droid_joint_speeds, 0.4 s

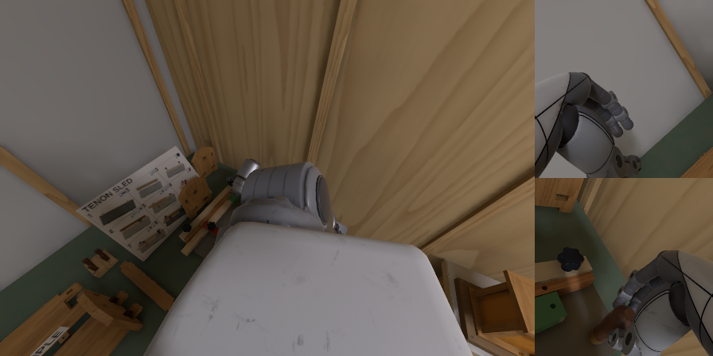R joints -26 21 26 120 0 -83 58, 245 -645 929, 1 1 -100, 23 -97 -1, 23, tips 15 31 133, 26 70 135, 6 71 135, -11 47 60. L joints 44 48 -40 118 38 -55 35, 693 118 1202, 33 -23 -91, -75 52 -41, 32, tips 15 -27 134, 25 -75 135, 7 -74 135, -11 -75 131. Torso joints 890. Base. Head -81 46. Camera 67 -80 1590, 11 -69 -72, -99 -16 0

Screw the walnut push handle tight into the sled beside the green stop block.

[0.52, -0.19, 0.14, -0.28, -0.63, -0.75, 0.72, 0.92, -0.001, -0.004, 0.001, 0.000, 0.000, 0.000, 0.000, 0.000, 0.000, 0.000, 0.000, 0.000, -0.01, 0.01, 0.00, 0.01, 0.00, 0.00, 0.01, 0.70, 0.000, 0.000, 0.000, 0.000, 0.000, 0.000, 0.000, 0.000, 0.000, 0.000, 0.000, 0.000, 0.000, 0.000, 0.000, -0.002, 0.00, 0.00]
